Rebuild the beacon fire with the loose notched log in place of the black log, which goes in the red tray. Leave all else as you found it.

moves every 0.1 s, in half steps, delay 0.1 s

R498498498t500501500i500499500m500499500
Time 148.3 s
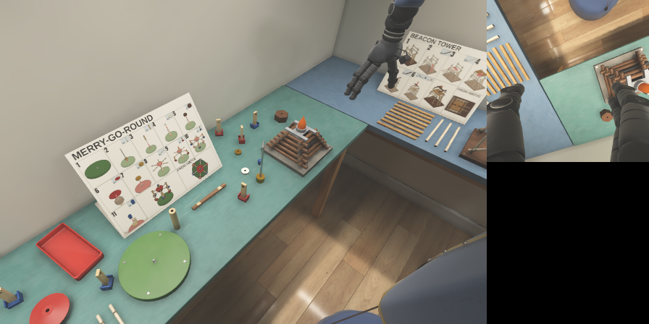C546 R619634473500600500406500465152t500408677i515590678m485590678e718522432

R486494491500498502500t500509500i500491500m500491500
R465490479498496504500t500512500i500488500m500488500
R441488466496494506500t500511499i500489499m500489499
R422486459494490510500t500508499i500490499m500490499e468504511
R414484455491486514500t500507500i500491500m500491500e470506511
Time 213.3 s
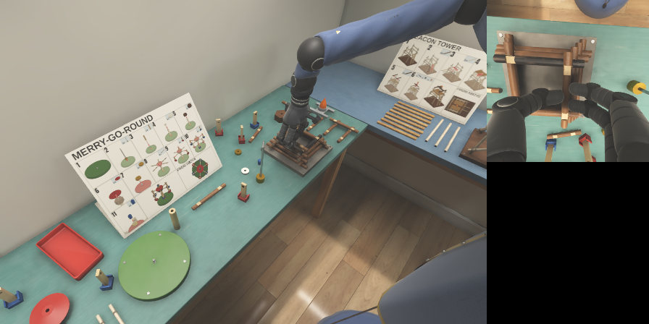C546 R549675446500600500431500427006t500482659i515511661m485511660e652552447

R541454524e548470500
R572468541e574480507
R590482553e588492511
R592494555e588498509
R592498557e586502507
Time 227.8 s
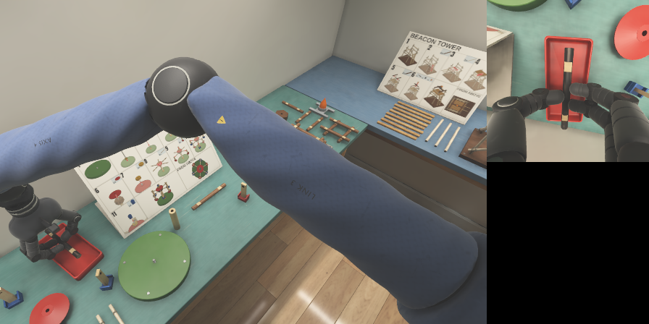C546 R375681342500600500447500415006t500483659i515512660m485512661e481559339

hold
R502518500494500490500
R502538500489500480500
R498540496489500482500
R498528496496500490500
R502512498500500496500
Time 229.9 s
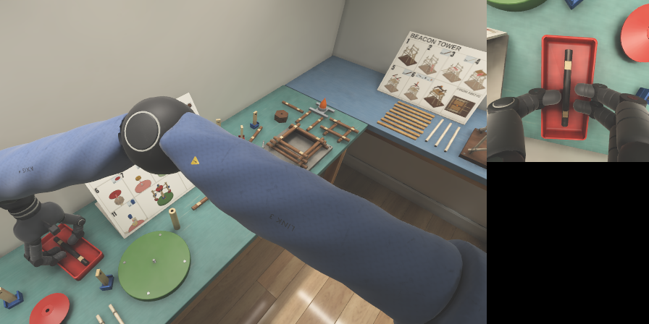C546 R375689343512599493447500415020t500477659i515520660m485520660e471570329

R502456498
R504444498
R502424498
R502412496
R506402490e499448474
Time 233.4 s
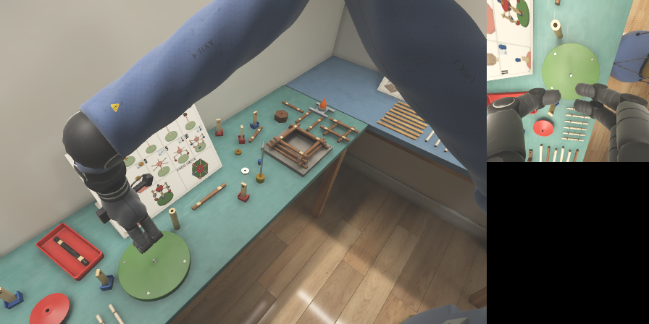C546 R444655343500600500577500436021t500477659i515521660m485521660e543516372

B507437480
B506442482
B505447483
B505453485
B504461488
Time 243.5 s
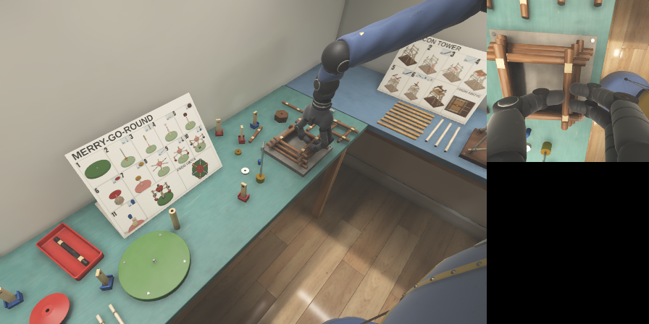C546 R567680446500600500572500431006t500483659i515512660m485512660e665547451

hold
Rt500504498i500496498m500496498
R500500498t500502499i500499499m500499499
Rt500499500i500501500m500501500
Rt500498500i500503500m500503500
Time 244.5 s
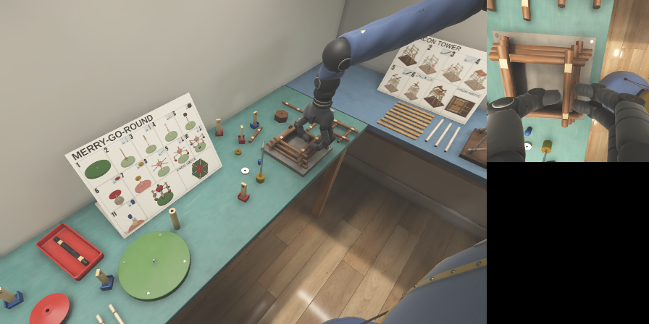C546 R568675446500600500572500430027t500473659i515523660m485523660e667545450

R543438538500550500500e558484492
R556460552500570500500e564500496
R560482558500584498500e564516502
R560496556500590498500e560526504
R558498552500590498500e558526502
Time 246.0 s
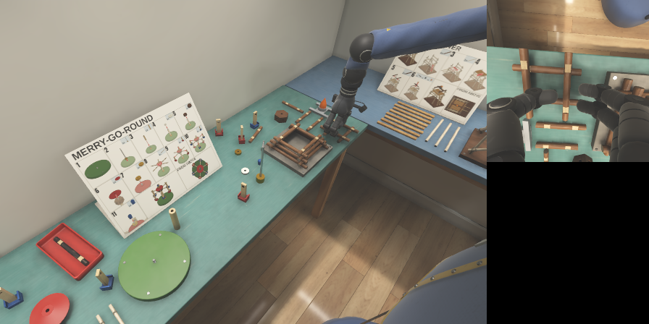C546 R601688477500600499432500427031t500472659i515526660m485526660e698562452

hold
hold
hold
R500510498t500507500i500495500m500495500
R500522498
R500516498i500495500m500495500
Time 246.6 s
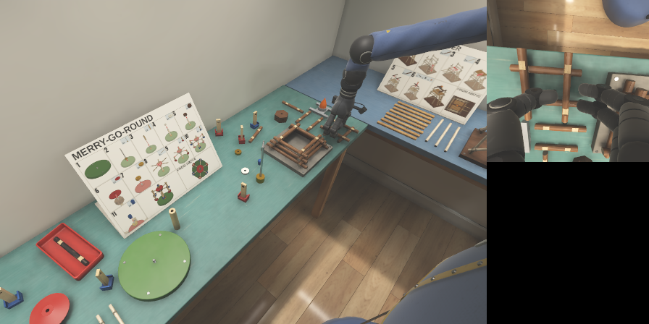C546 R601690477500600500432500426026t500475659i515524660m485524660e698564452

Rt500503500i500495500m500495500
Ri500495500m500495500
Rt500502500i500495500m500495500
Rt500503500i500495500m500495500
Rt500504500i500495500m500495500
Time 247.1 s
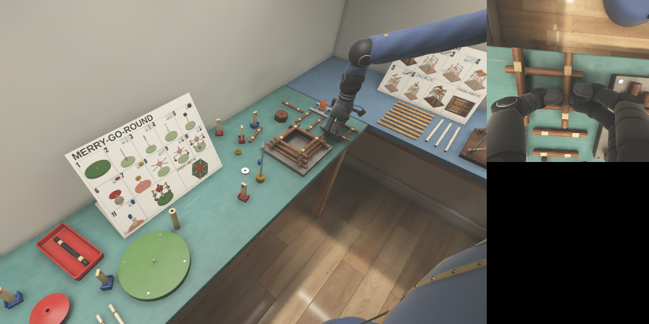C546 R601692477500600500432500426015t500480659i515517660m485517660e698564452

Rt500504500i500495500m500495500
Rt500504499i500495500m500495500
Rt500500499i500495500m500495500
Rt500502498i500499499m500499499
Rt500504497i500498498m500498498
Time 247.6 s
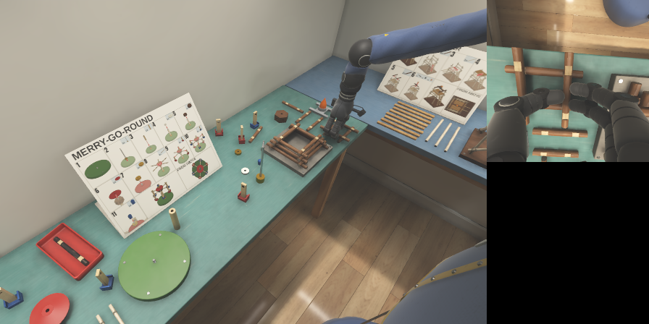C546 R601691477500600500432500426006t500482660i515511661m485511661e698564452

Rt500507496i500497497m500497497
hold
Rt500507497i500495498m500495498
R500488498
R500474498
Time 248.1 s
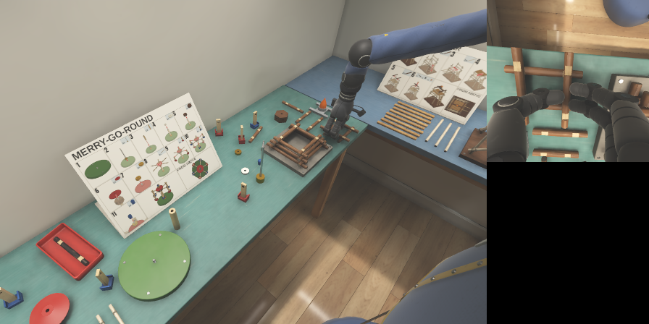C546 R601691477500600500432500426006t500483659i515512661m485512660e698564452

R500456498e502478494
R498438496
R494416492
R484404489
R455418472e468456495
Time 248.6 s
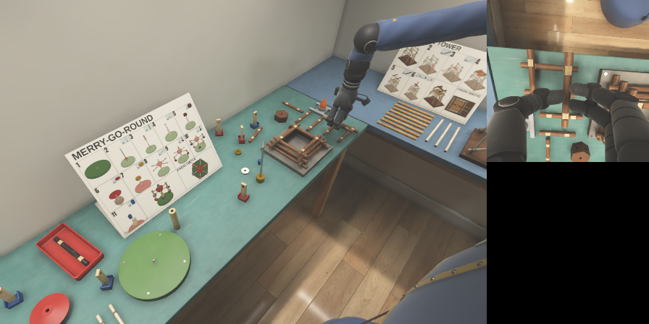C546 R599673476499600500432500426006t500483660i515512661m485512661e700555450

R428444455
R410470445
R406490442
R406498440e410494509
R406498440500502500500e408492506
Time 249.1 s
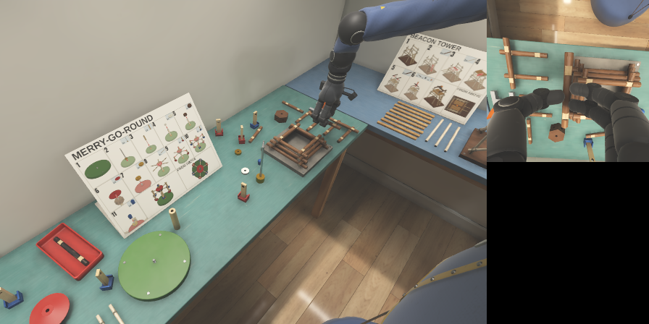C546 R576666462500600500432500426006t500483660i515512661m485512661e679549451

R406498440e408496504
R406498440
R410504443
R422518451
R451530468500502502500e448520502
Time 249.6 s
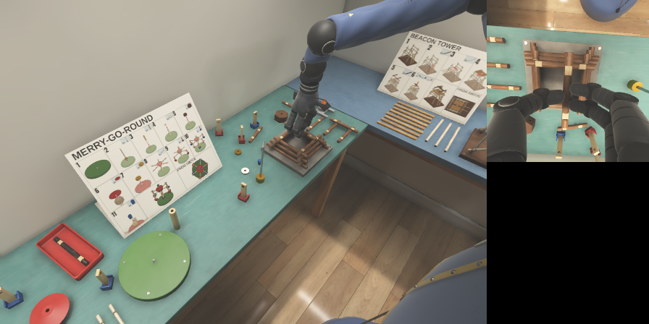C546 R552668448501600500432501427006t500483660i515512661m485512661e654549452

R479534485
R496522494
R502508496
R500498498
hold
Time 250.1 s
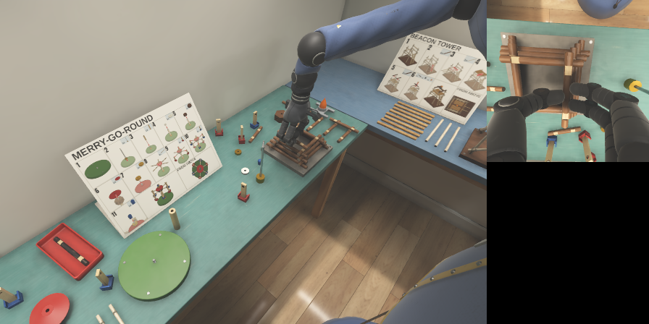C546 R549674446500600500431500428006t500483660i515512661m485512661e651552452

hold
hold
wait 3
R502496498
hold
hold
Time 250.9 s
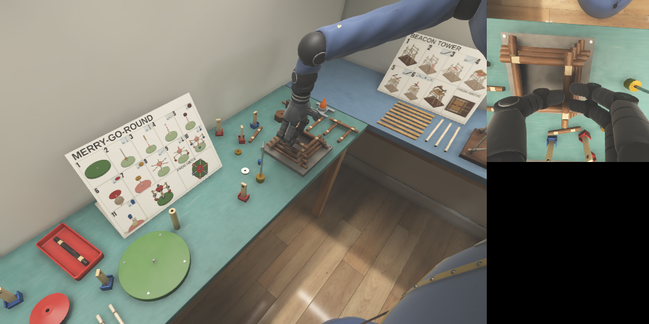C546 R549673446500600500431500428006t500483660i515512661m485512661e651552452

hold
R500508496
R502518496
R502516498
R502510498
R500504496
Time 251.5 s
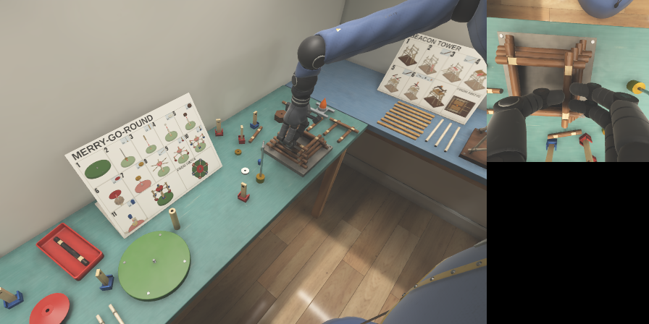C546 R549677446500600500431500428006t500483660i515512661m485512661e651554453

R500502496
hold
hold
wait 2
R498498498
hold
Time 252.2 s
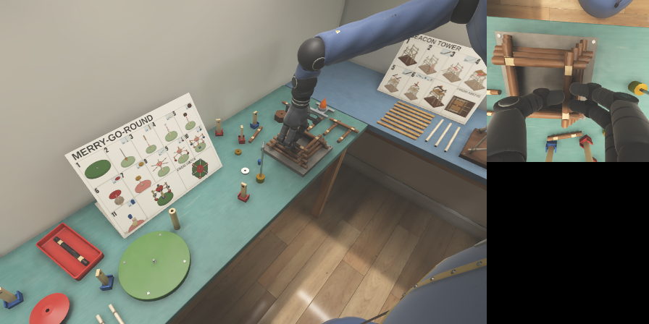C546 R550678446500600500431500428006t500483660i515512661m485512661e651555453

R498496498
hold
hold
R500500496t500505498i500496498m500496498
Rt500502499i500499499m500499499
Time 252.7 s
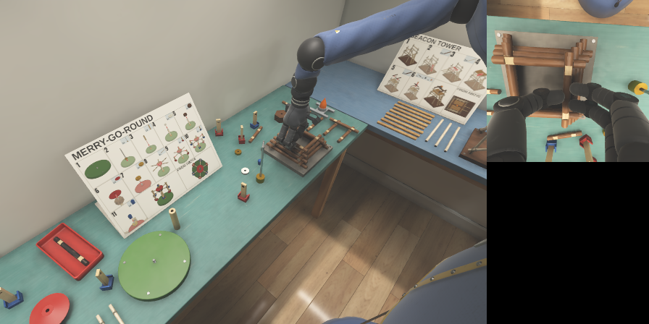C546 R549678446500600500431500428006t500483660i515512661m485512661e651555453

Rt500499500i500501500m500501500
Rt500498500i500503500m500503500
Rt500496500i500504500m500504500
R500494498t500495500i500505500m500505500
R502472500t500489500i500512500m500512500
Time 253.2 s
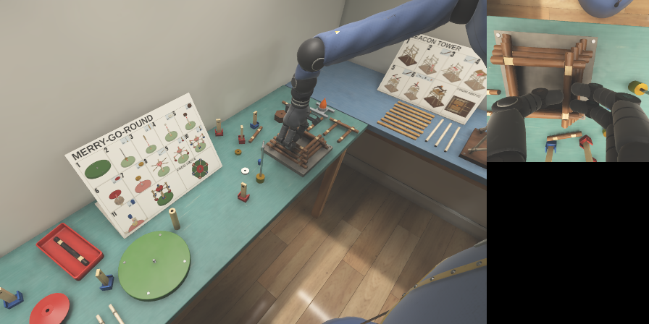C546 R549678446500600500431500428014t500479660i515516661m485516660e651555453

R508450504t500492500
R533444521t500495499e540472494
R560452540e564478498
R576472551t500500499e578492501
R584490557e580502501
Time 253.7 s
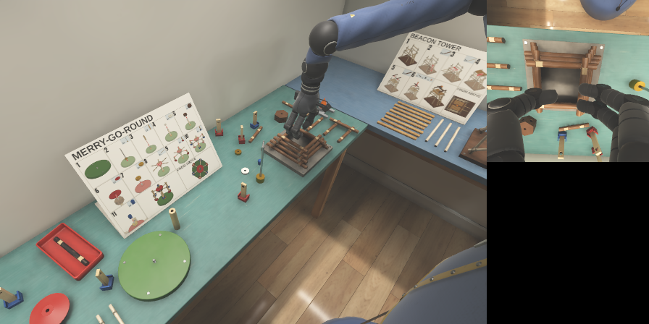C546 R561666454499600500431500428032t500472659i515526661m485526661e665549452

R586498559500498498500e580508501
R584496559e578508499
R584496559e578512497
R586498557e576510493
R588498557e574510491
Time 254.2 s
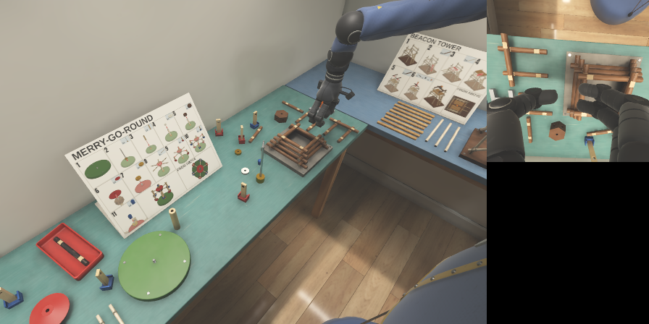C546 R585667470500600500432500427032t500472658i515526661m485526661e687550451

R586496559e570512491
R584496559e566512489
R584502559e562514490
R580522553e550526494
R566544546e538532499
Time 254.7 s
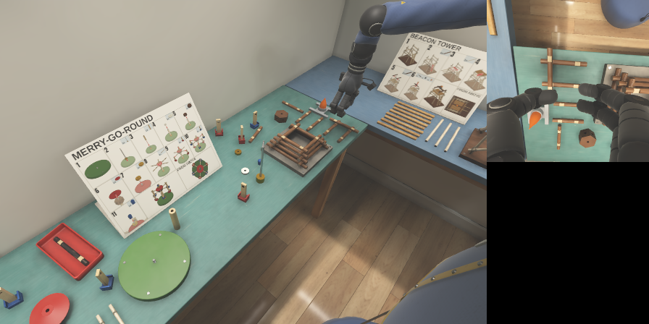C546 R608669487500600500432499427032t500472658i515526661m485526661e705554448

R541568526e518540505
R518580509e502540510
R504568500
R498548498
R498522496
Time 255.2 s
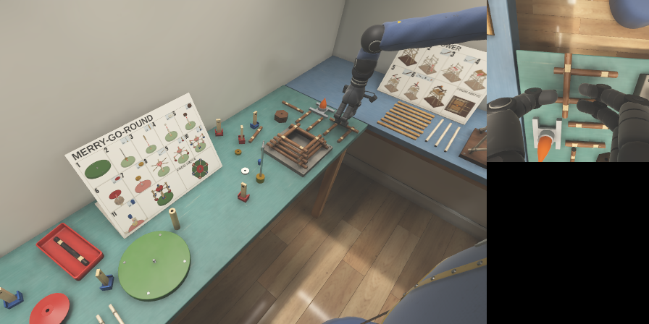C546 R614686491501600500432500427032t500472658i515526661m485526661e707561449

R500506496
hold
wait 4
R498496498
hold
hold
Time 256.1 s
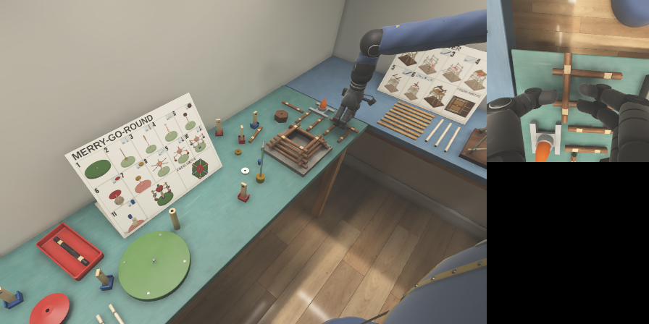C546 R614688491500600500432500427032t500472658i515526661m485526661e707563450

hold
R500510498t500506500i500494499m500494499
R500520498
R500516498500498500500
Rt500503500i500495500m500495500
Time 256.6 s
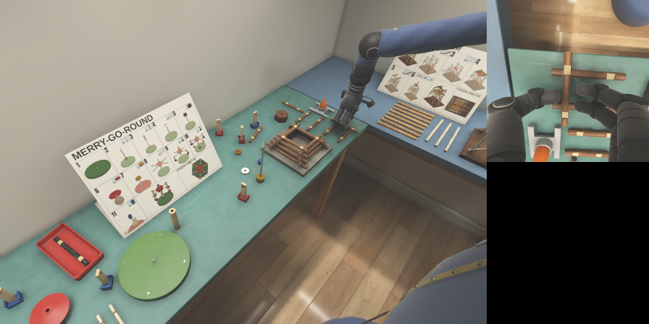C546 R614692491500600500432500427021t500477658i515521660m485521660e706565450

Ri500495500m500495500
Rt500503500i500495500
R500496498t500503500i500495500m500495500
Rt500504500i500495500m500495500
Rt500504500i500495500m500495500
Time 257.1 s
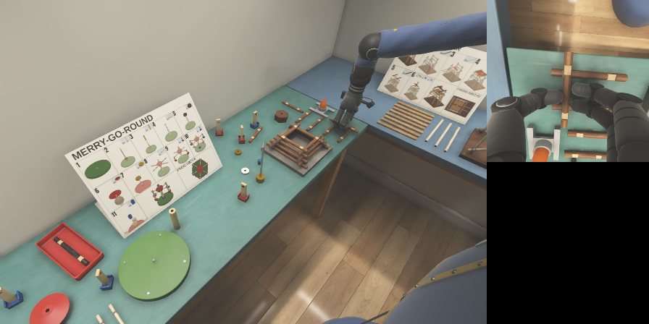C546 R614692491500600500432500427012t500481659i515515660m485515660e706565450

Rt500504500i500495500m500495500
Rt500504500i500495500m500495500
Rt500501498i500499499m500499499
Rt500504497i500498498m500498498
Rt500506495i500497497m500497497
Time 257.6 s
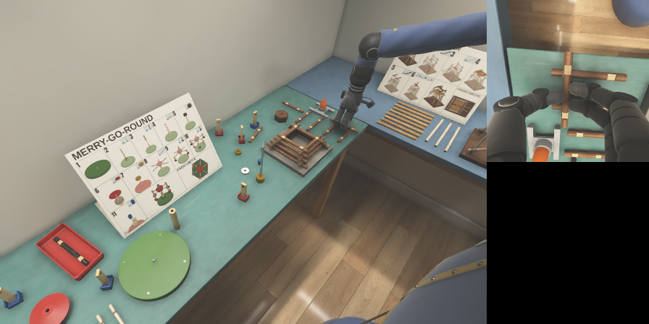C546 R614692491500600500432500427007t500482659i515512660m485512660e706565450

hold
R500494498t500507497i500495498m500495498
R500486498t500506497
R500476498
R500460496e502484496
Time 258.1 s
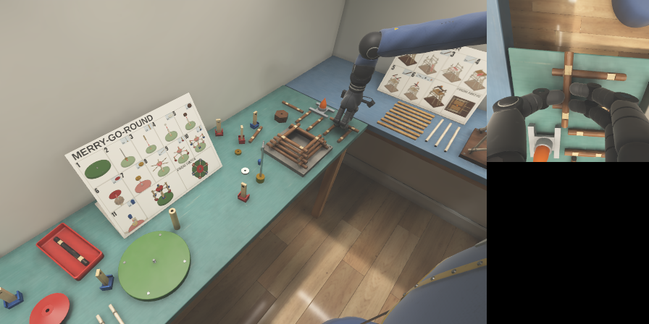C546 R614689491500600500432500427006t500483659i515512661m485512660e707564450

R498442496e502476494
R494418496e502470492
R486408491e500462490
R461418475e478462497
R436440460e452472506
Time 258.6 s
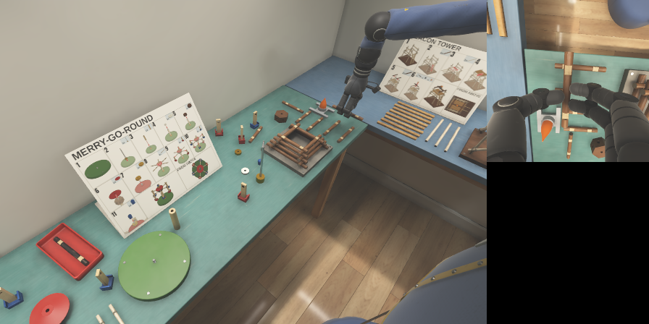C546 R610670489499600500432500427006t500483659i515512661m485512660e706554447

R418468451e436484512
R412488447498502500500e429492515
R408496445e426490513
R410498443
R408496441500500500500
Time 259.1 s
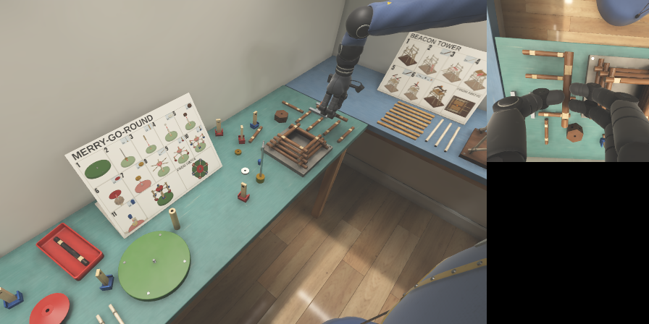C546 R586666475500600500431500427006t500483659i515512661m485512660e687550451

R412498445
R416508449e426506509
R426518455e432508507
R453528472
R481534487
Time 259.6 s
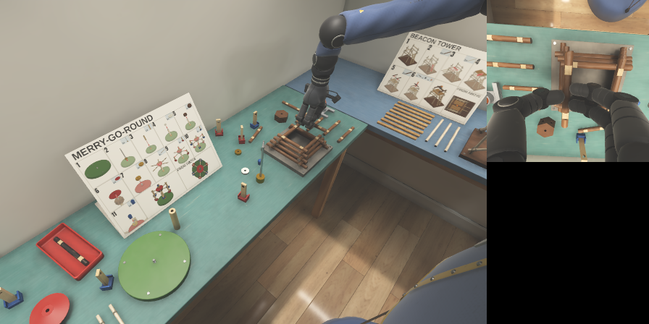C546 R566670464501600500431501427006t500483659i515512661m485512660e668551453

R498522494500502502500
R500506496
hold
hold
R500496498
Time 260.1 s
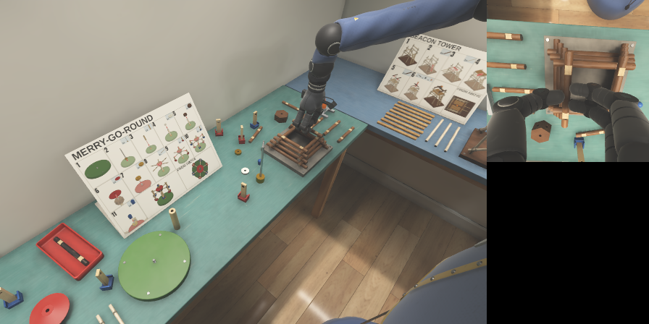C546 R565674463500600500431500428006t500483659i515512661m485512660e668553453

hold
hold
hold
R500506498
R500516498
R500516498
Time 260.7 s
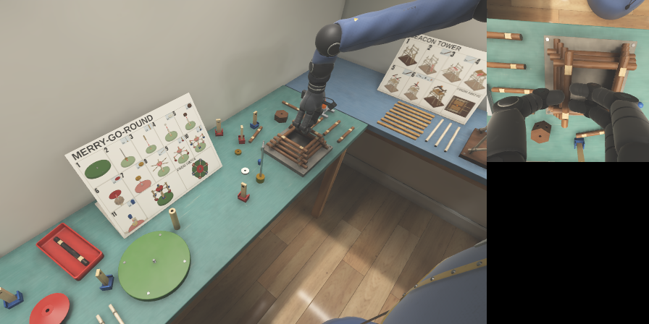C546 R566676463500600500431500428006t500483659i515512661m485512660e668554454

R498508498
R498502498
R500500496
hold
R500498498
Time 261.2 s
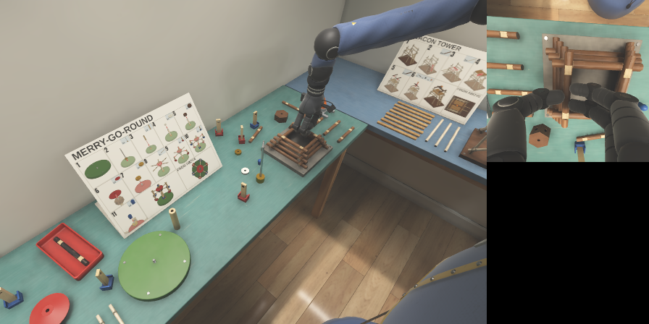C546 R566677463500600500431500428006t500483659i515512661m485512660e667555454

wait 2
R500498496t500505498i500496498m500496498
Rt500502499i500498499m500499499
R500498498t500499500i500501500m500501500
Rt500498500i500503500m500502500
Rt500496500i500504500m500504500
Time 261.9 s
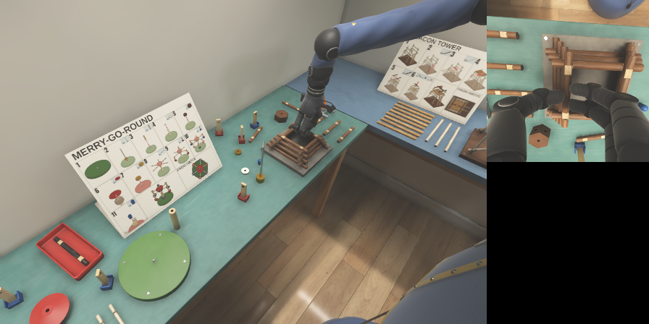C546 R566678463500600500431500428007t500483659i515512661m485512660e667555454

R500494496t500493500i500509500m500509500
R502472498500498500500t500490500i500512500m500513500
R510448502500492500500t500493500m500510500e516472491
R540442510500468500500e544464488
R573452519500442500500e570470487
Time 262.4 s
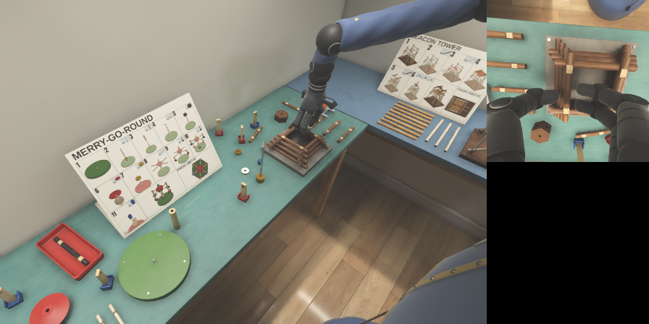C546 R567672464500600500433500426028t500473659i515524661m485524660e669552453

R587472525500426500500e578480487
R585490527500418500500e574490487
R581498525500416498500e568494487
R579496523502418498500t500501499e564496488
R577496521502420498500e563496486
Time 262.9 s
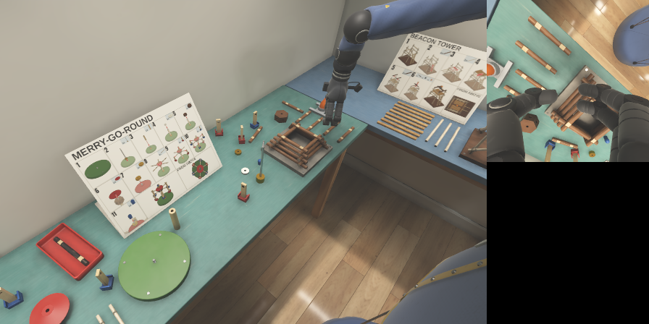C546 R590666471499600500502500400032t500472659i515526661m485526660e693546448

R581498523500420498500e565498483
R583510523500422498500e563506486
R575536521500430500500e556520492
R563564518500444500500e548554504
R534576509502470498500e525572515
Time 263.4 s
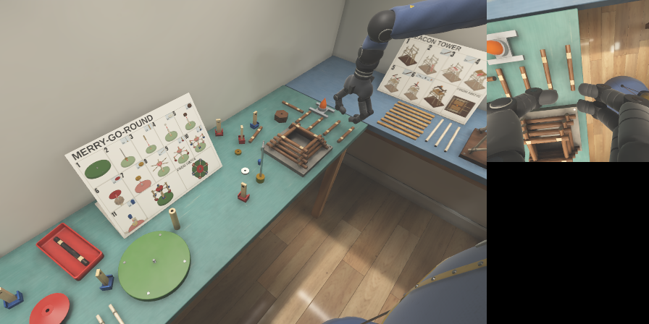C546 R610670477499600500563500422031t500473658i515526661m485526660e707547445

R512580502e503562518
R500568498502500500500e497556516
R500550496e504554512
R500526496e504540508
hold
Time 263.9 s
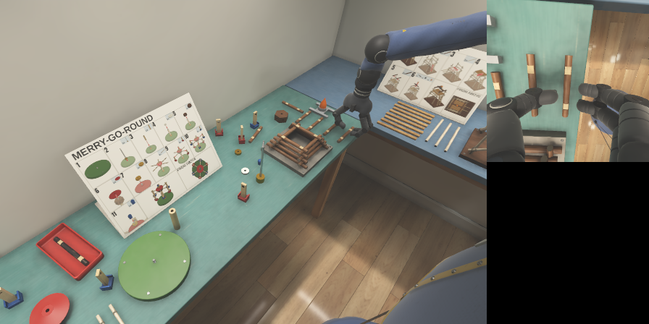C546 R615691478500600500572500431031t500473658i515526661m485526660e711564449

hold
hold
R500498498
hold
hold
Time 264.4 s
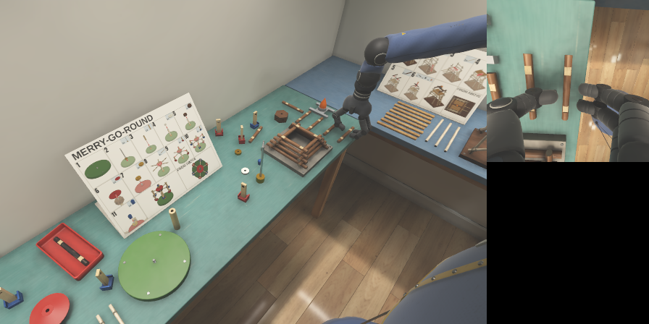C546 R615691478500600500572500431031t500473658i515526661m485526660e711564449

hold
R500510498t500505500i500494499m500495499
R500522498
R500518498m500495500
Rt500503500i500495500m500495500
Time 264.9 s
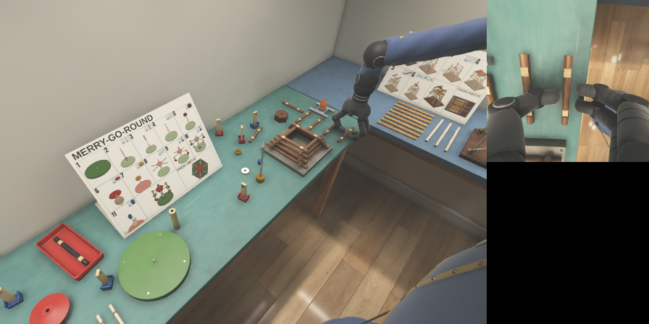C546 R615695478500600500572500431022t500477658i515521660m485522660e710566449

Ri500495500m500495500
Rt500503500i500495500m500495500
Rt500503500i500495500m500495500
Rt500504500i500495500m500495500
Rt500504500i500495500m500495500
